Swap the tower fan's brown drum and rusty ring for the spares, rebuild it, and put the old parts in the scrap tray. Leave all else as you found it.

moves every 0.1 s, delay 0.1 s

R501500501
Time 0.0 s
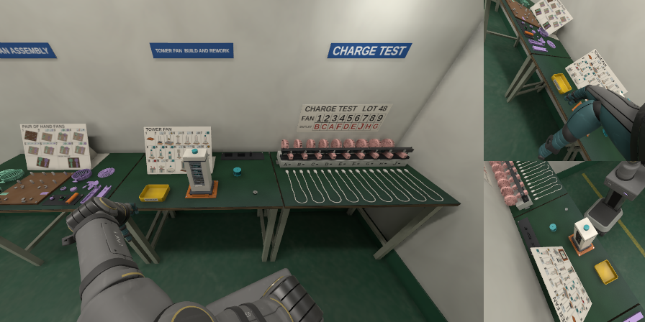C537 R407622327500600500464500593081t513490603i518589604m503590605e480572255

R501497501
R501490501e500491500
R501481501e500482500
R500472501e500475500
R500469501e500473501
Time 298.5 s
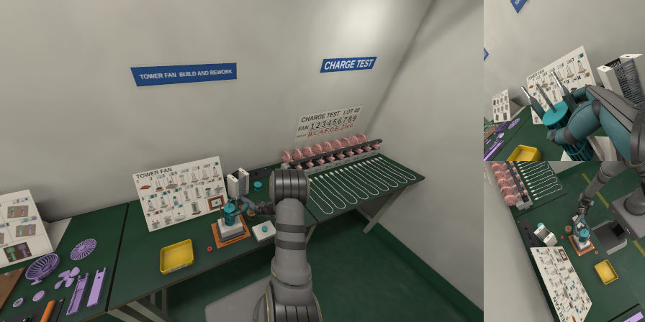C537 R485651364410526465464499593045t512510604i520567605m506568605e526572322

Rt500506500i500497500m500497500
Rt500500501i499500500m499500500
Rt500499500i500501500m500501500
Rt500499500i500502500m500502500
Rt500498500i500503500m500502500
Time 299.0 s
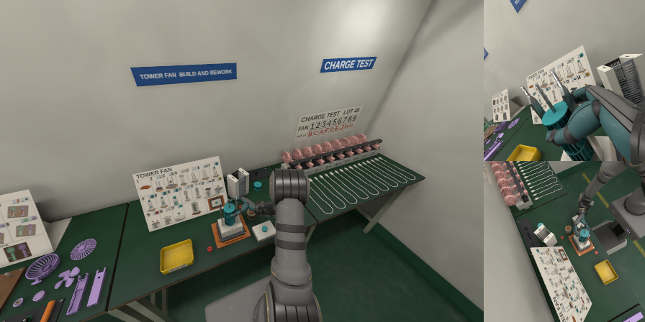C537 R485651364410526465464500593048t513508605i520568605m506569606e526572322

Rt500498500i500503500m500503500
Rt500493500i500508500m500508500
Rt500493500i500508500m500508500
hold
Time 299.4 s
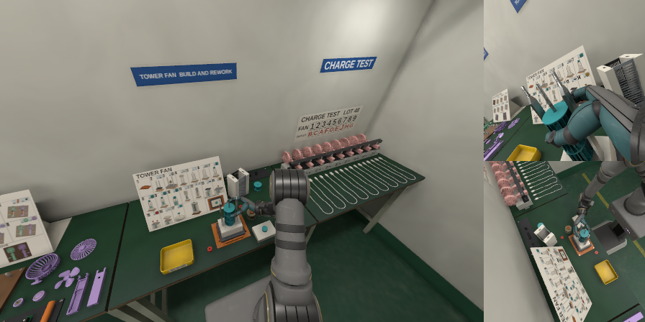C537 R485651364410526465464500593054t512506605i520573606m506573606e526572322

hold
hold
hold
R513496506t500502500m499499500
R526493511t500506500i500497500m499497499
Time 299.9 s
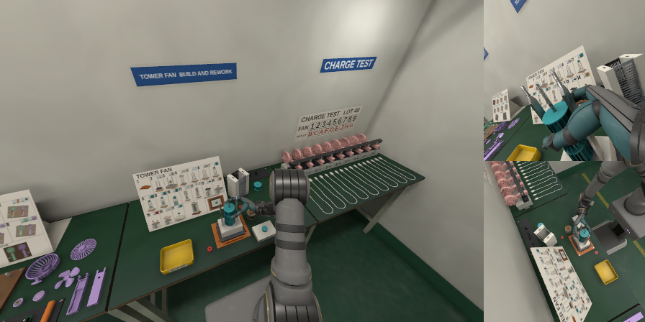C537 R485651364410526465464499593065t512500605i520578606m506578606e526572322

R537494518500503500500t500501500i501500500m500499500
R539498524500507500500t500499500i501500500
R537509534500514500500i500501500
R534519542500520500500
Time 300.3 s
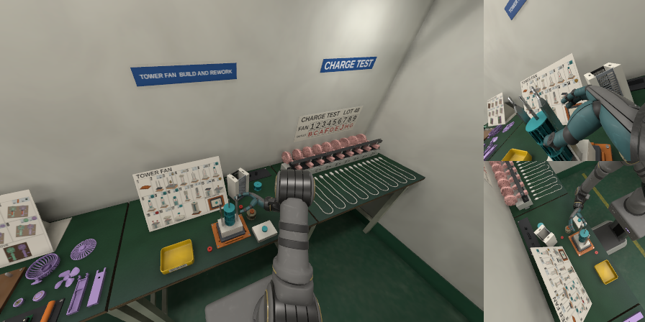C537 R496649371408526469468499595063t512502605i521577606m506577605e530574323

R533527548500524500500
R532530551500526499500
R532531552500527499500
R532530552500528499500
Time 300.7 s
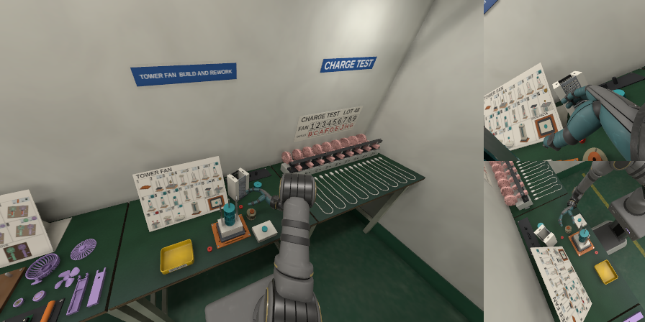C537 R509660390404526499499500600063t512501605i520578606m506577605e536584329

R532528552500529499500
R532527552500528499500
R531529551500526499500
R530532550500525500500e501537513
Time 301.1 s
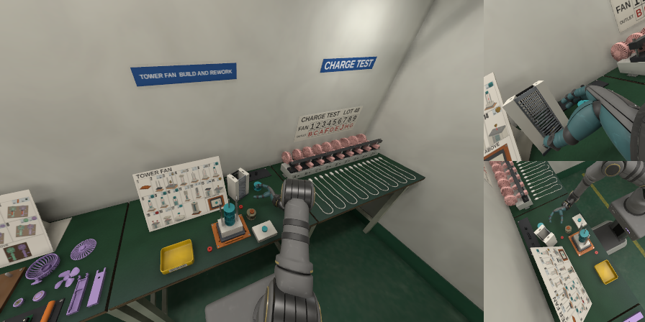C537 R521670409408527529530500595063t512501605i520578606m506577605e538594333

R528535548500526500500
R525537545499526500500
R521533537499522499500
R516526527499517499500
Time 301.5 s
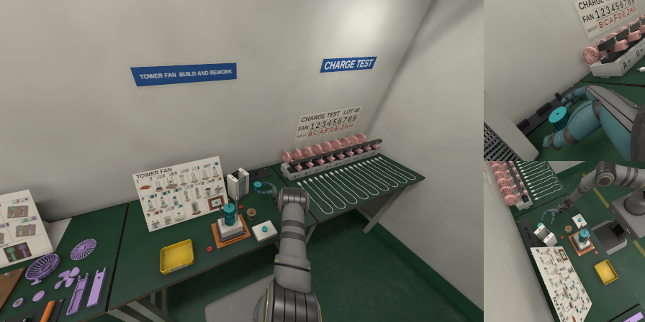C537 R529680424418527551553500585064t512501605i520578606m506577605e538604336

R509516516500511499500
R504508508
hold
R500501501
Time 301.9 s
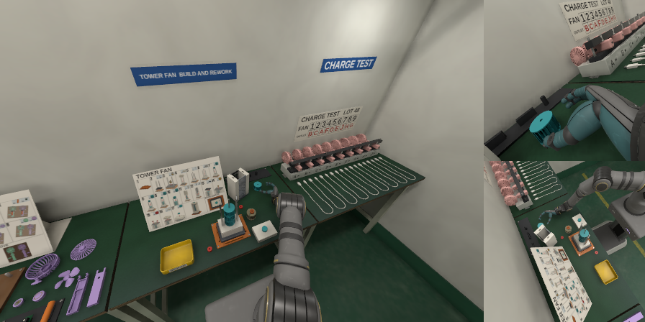C537 R533686430425527560563500578064t512501605i520578606m506577605e538612338

hold
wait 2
R492502505
R485505509
R481506512
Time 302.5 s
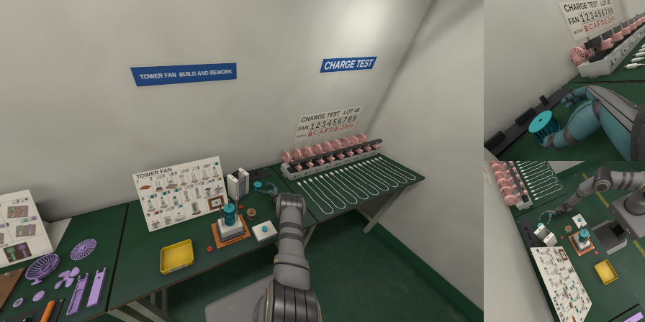C537 R532686431425528561563500578064t512501605i520578606m506577605e537614338

R482506512
R485505511
R487504510
hold
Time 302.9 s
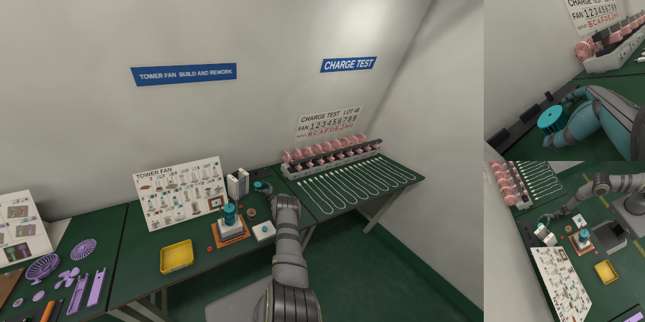C537 R526689435425528561563500578064t512501605i520578606m506577605e534618338

R496501503
hold
hold
hold
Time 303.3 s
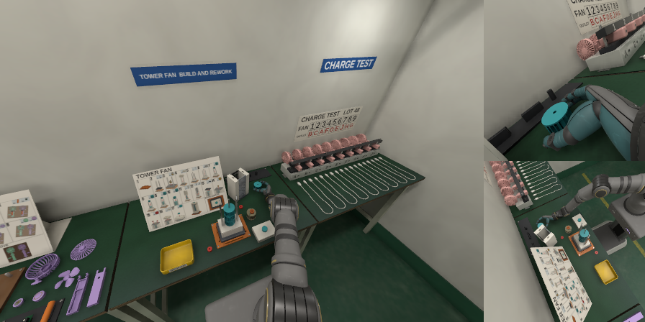C537 R524689436425528561563499578064t512501605i520578606m506577605e534618339

Rt500504500i500496500m500495500
hold
Ri500496500m500495500
Rt500504500i500496500m500495500
Ri500496500m500495500
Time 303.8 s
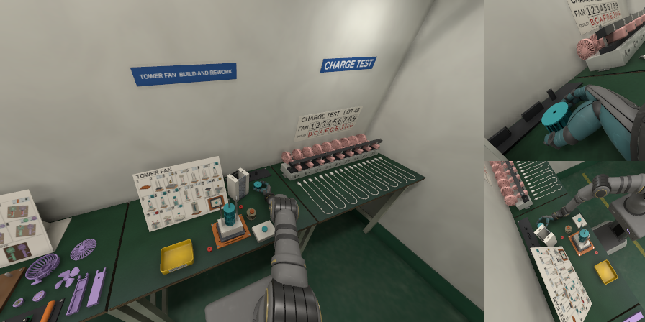C537 R524689436425528561563500578055t513505605i520573606m506572606e534618339

Rt500504500i500496500m500495500
Rt500504500i500496500m500495500
Rt500499500i500495500m500499500
Ri500495500
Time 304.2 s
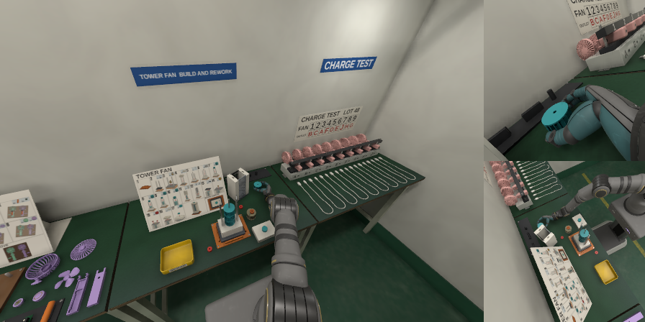C537 R524689436425528561563499578048t513508605i520568606m506568606e534618339

Ri500495500
Rt500502500i500499500m500498500
Rt501508500i500499500m500496499
Rt501512499i500497499m500495498
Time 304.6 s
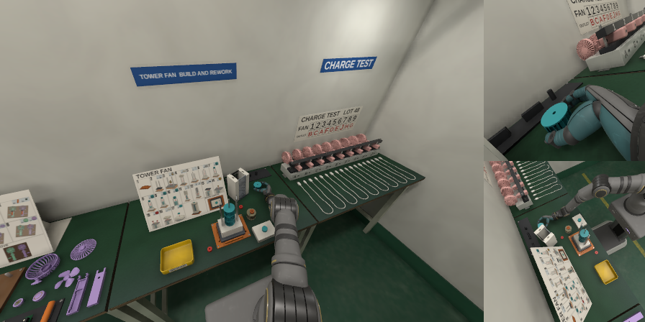C537 R524689436425528561563500578048t512506605i520566606m506567606e534618339

Rt501512499i499496499m500495498
R500496499t500512499i499494499m499494499
R500489496500499501500
R498481487500497501500m500493499
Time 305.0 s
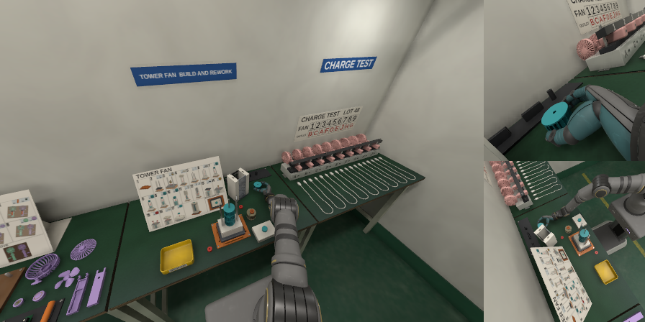C537 R524689436425528561563500578045t513508605i520566605m506566605e534618338

R496473475500494500500
R494467463500490500500
R492463456500488500500
R491461452500486500500
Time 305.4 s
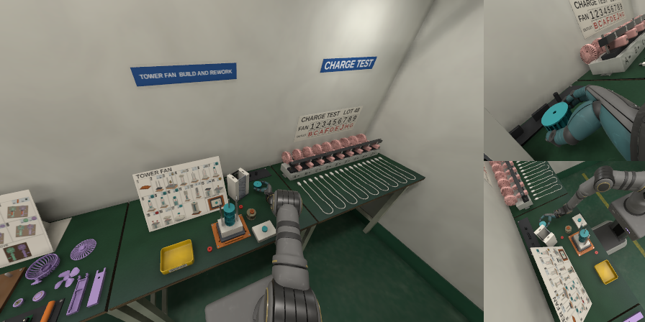C537 R523679427421527555557500582045t513508605i520565605m506566605e535602337

R489459452500486500500
R488458452500485500500
R487457454500485501500
R486456455500484501500
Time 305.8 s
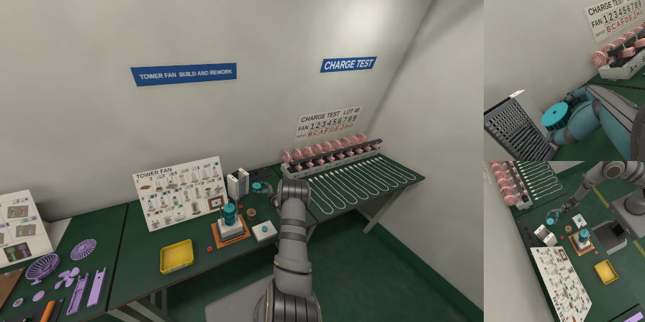C537 R519665410414528542544500590045t513508605i520565605m506566605e535585330

R485455456500484500500
R484454458500484500500
R483453460500484500500
R482452462499484501500
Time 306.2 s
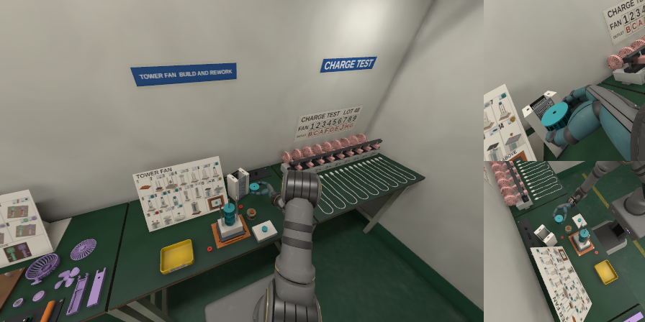C537 R513650394408528526527500596045t513508605i520565605m506566605e533571320

R481450465499483501500
R479449467500483500500
R477449468500483500500
R473454469500481500500
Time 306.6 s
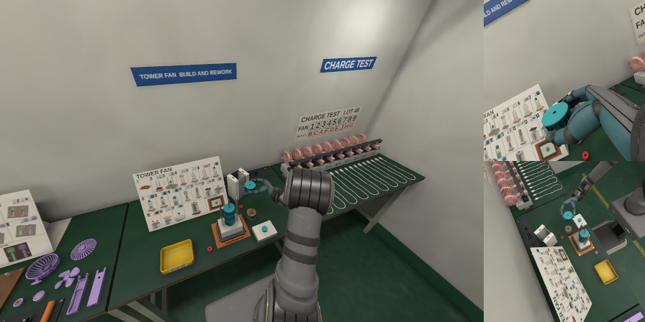C537 R506633382404527508509500600045t513508605i520565605m506566605e530560306

R467461468500478500500
R461475470500476500500
R457490474500475500500
R461502481500478500500
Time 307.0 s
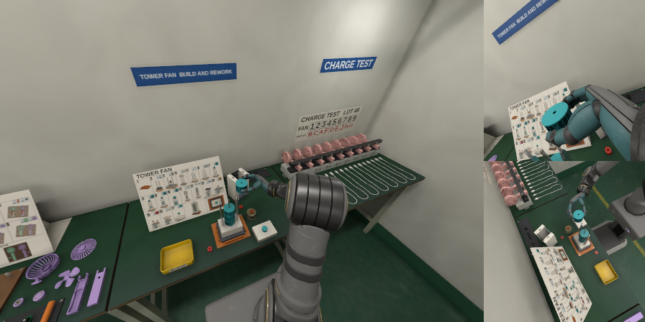C537 R495620370405528484484500599045t513508605i520565605m506566605e528556299

R472508488500484500500
R483509493500490501500
R492506497
R496503499
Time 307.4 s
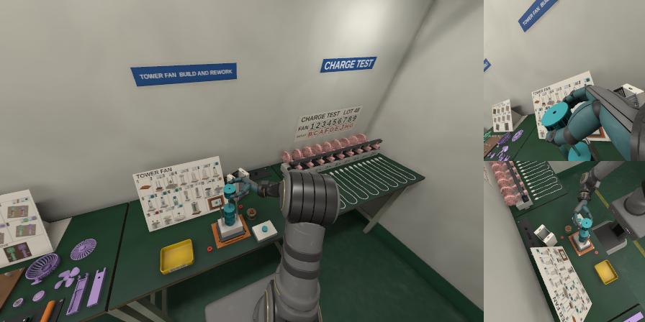C537 R486622365409528468466500594045t513508605i520565605m506566605e527557302

hold
hold
hold
hold
hold
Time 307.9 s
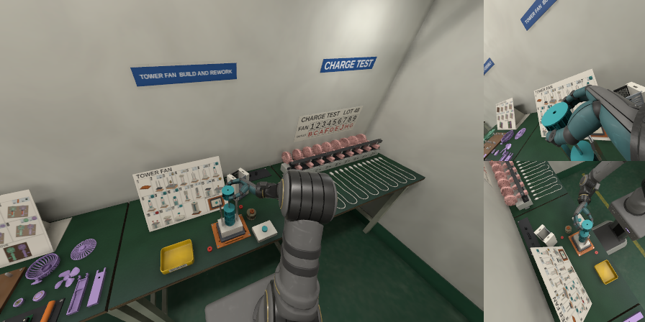C537 R484623365410527466465500594045t513508605i520565605m506566605e527558303

R501504500
R501509499
R501511499
R501510500
R500508500
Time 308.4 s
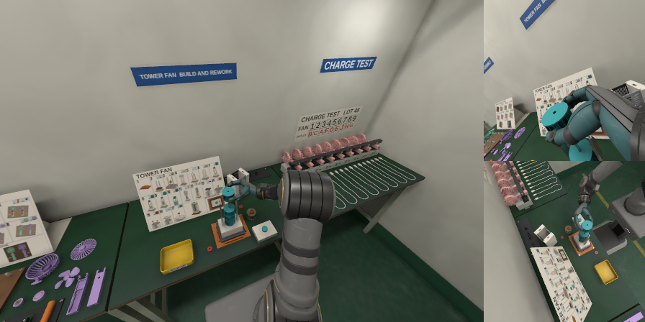C537 R485626364410527466465500594045t513508605i520565605m506566605e527558304

R500508500
R500507500
R500506500
R500504501
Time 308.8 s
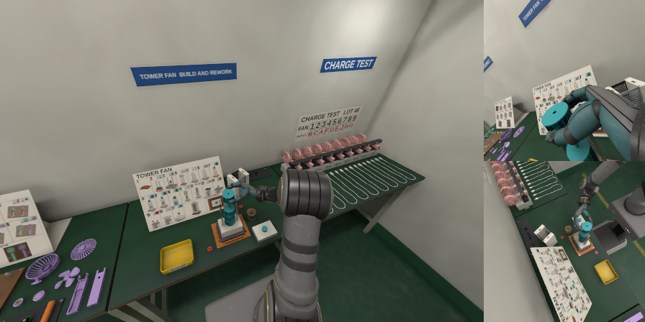C537 R485629364410527466465500594045t513508605i520565605m506566605e527560306

R500503501
hold
hold
hold
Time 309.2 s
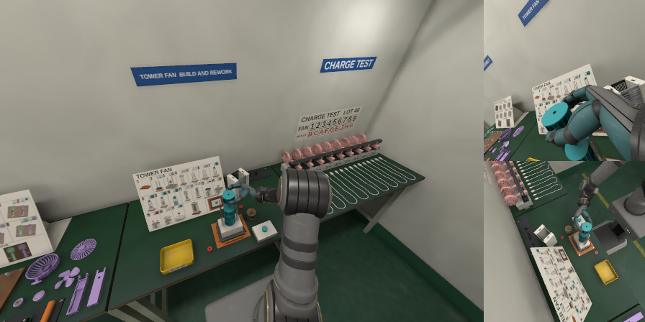C537 R485630364410527466465500594045t513508605i520565605m506566605e527560307

hold
Rt499511499i500495499m499494499
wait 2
R500508501
R499515501
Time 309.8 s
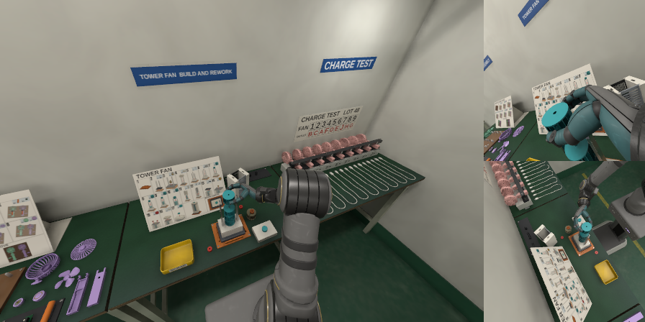C537 R485630364410527466465500594045t511508604i520565605m505566605e527560307

R499520501
R499520501
R500518501
R500516501500500499500
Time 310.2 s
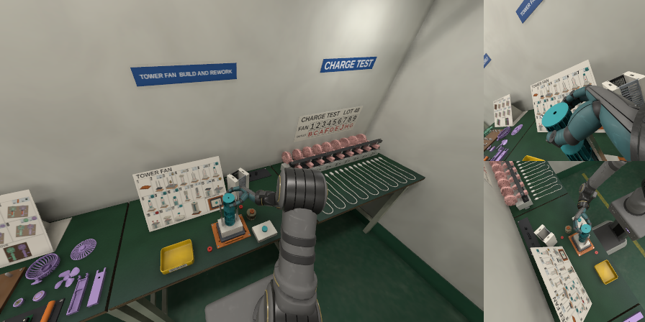C537 R484636365410527466465500594045t511508604i520565605m505566605e528564312

R500514501
R500512500
R500508500
R500505500
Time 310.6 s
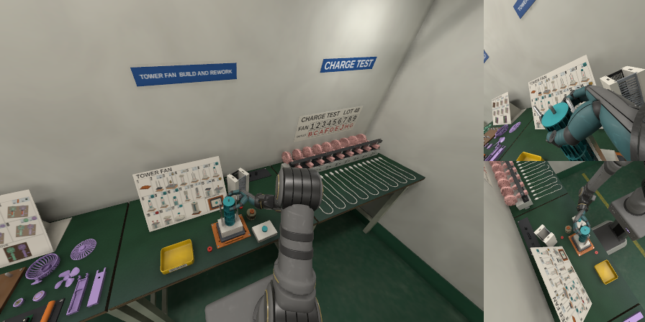C537 R484641365410528466465500594045t511508604i520565605m505566605e528565315

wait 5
Rt500506500i500498500m500497500
Rt499500500i500499500m500499500
Rt500499500i500501500m500501500
Rt500499500i500502500m500502500
Rt500498500i500503500m500503500
Rt500497500i500503500m500503500
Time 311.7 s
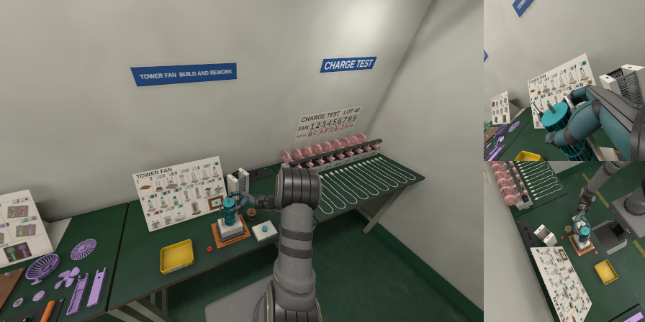C537 R484642365410528466465500594049t512506605i520567605m505568605e528566315

Rt500493500i500510500m500509500
Ri500510500m500510500
Rt500497500
hold
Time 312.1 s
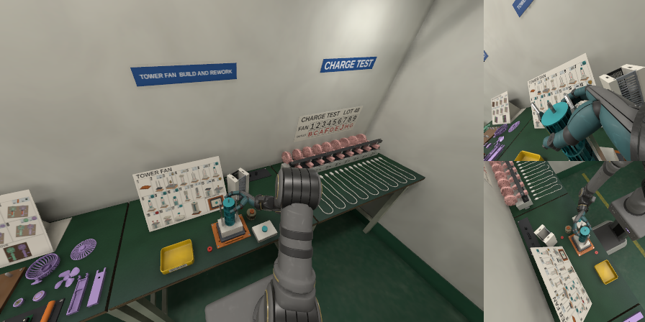C537 R484642365410528466465500594064t512500605i520577605m505577605e528566315

Rm500501500
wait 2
R512496505t501495500i500506500m500505500
R524493510t501490499i500511500m500511500
R532489516500499499500
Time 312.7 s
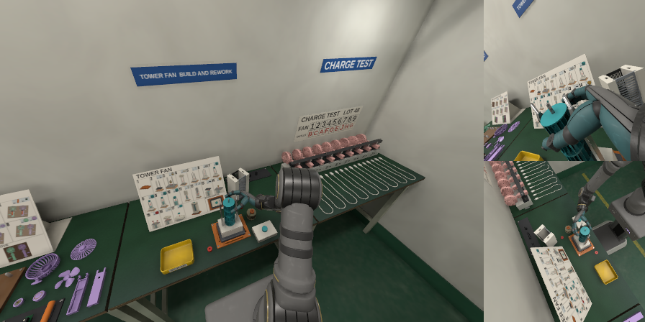C537 R488641366410528466465500594076t513495605i520584605m505584606e529566316

R530488520502498495500
R519486529505496487500
R507485537509494479500t500499500
R498486543512492474500
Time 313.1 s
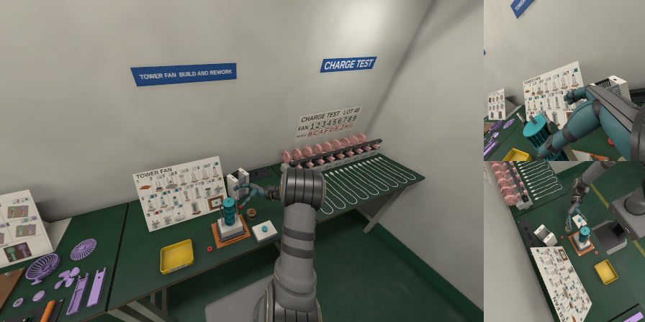C537 R495637375416541464461500592081t513490603i520589604m505589605e529566315

R495491546514492472500
R494497547515492471500
R494503548515492471500
R494506547516492472500
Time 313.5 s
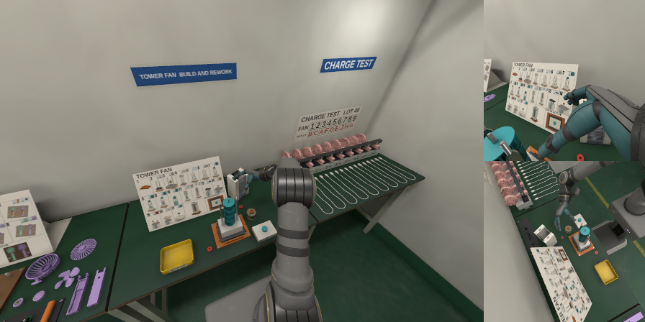C537 R494636391439572466451500587081t513489603i520589604m505590605e525568318

R494508547517492473500
R493508548518492473500
R493508549519492473500
R493507547520492474500
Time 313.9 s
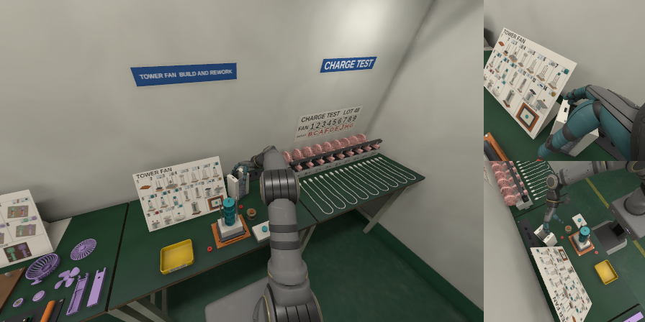C537 R493640408469593478442500582081t513489603i520589604m505590605e519575324

R493507541520492475500
R495506532517493480500
R496505524512495485500
R498503515508497491500
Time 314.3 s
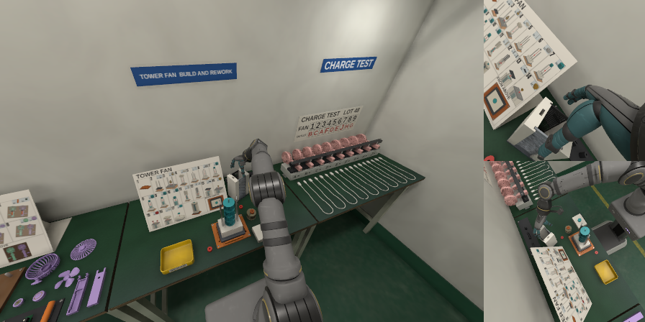C537 R492642421495600496435500576081t513489603i520589604m505590605e514581328

R499502508
R500501503502499498500
hold
hold
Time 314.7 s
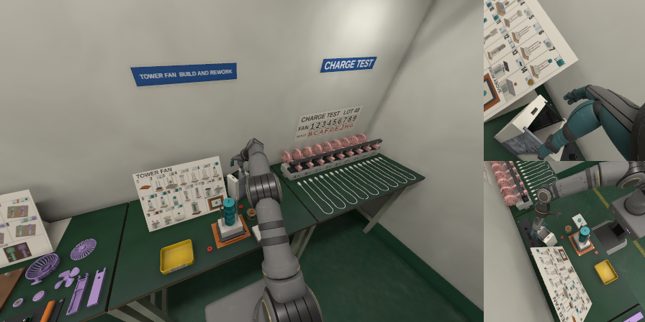C537 R492643423499600500434500575081t513489603i520589604m505590605e513582329

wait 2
R501510499
R502520499500499500500
R502525499e497507503
R501523500
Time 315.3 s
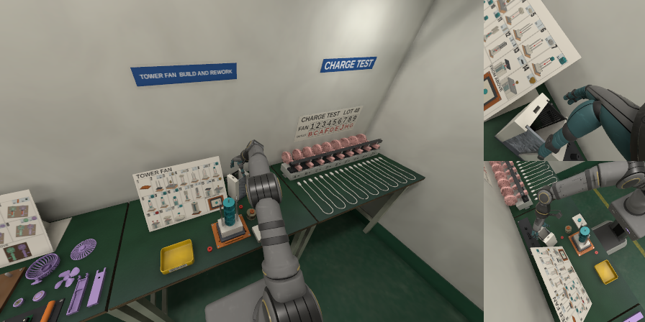C537 R492647423500600500434500575081t513489603i520589604m505590605e513584329

R500520500
R500517500
R501511500
hold
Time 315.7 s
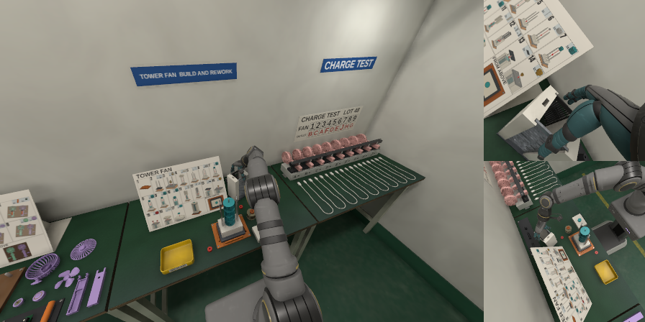C537 R492654423500600500433500575081t513489603i520589604m505590605e512586330

R501502500
hold
R500500500
Rt500504501i500494501m500497500
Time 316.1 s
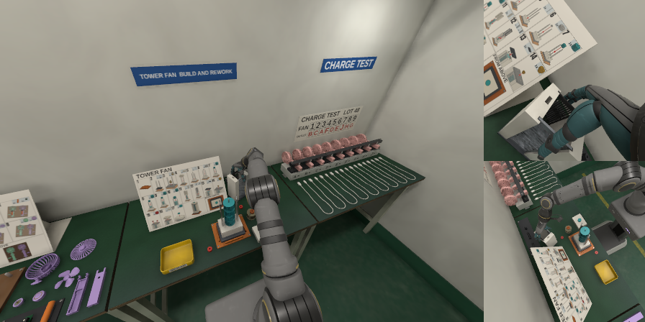C537 R493655423500600500433500575081t513489603i520589604m505590605e512586330

Rt500506501i500492501m500495500
Rt500506501i500493501
Ri500495500m500495500
Ri500495500m500495500
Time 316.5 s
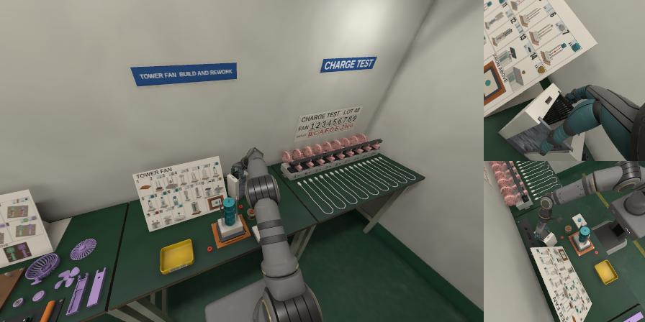C537 R492655423500600500433500575075t513495604i520580605m505584605e512586330

Rt500497500i500496500m500495500
Ri500495500m500495500
Ri500495500m500495500
Ri500501500m500495500
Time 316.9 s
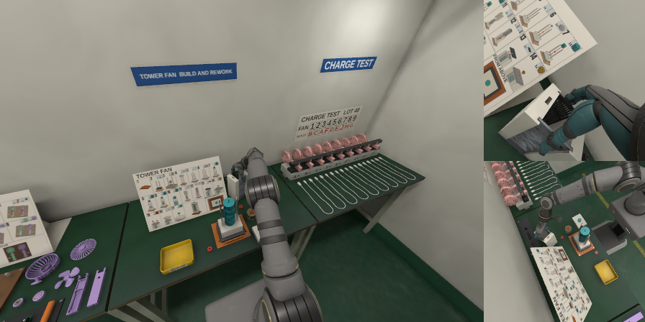C537 R492655423500600500433500575071t513493604i520575605m505578605e512586330

Ri500502500m500495500
Rm500495500
Rt500502501m501500500
Rt500512502i499495500m500496499
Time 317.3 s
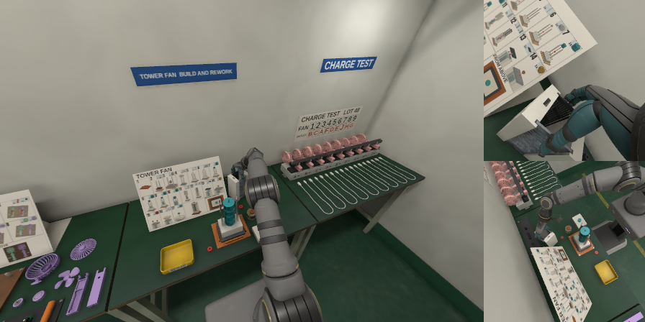C537 R492655423500600500433500575070t513492604i520576605m505573605e512586330

Rt500529503i499486500m500489498
Rt501543498i499479499m499481496
Rt502542495i499479497m499478494
Rt502541494i498477497m499477494
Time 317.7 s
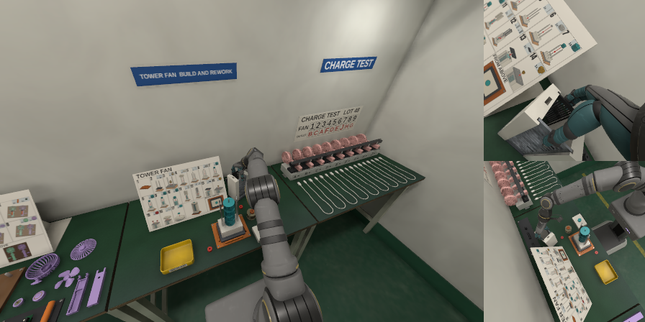C537 R492655423499600500433500575058t513503606i520573606m505573605e512586330

Rt502540494
hold
Rm500477494
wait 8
Rt501540494
hold
hold
hold
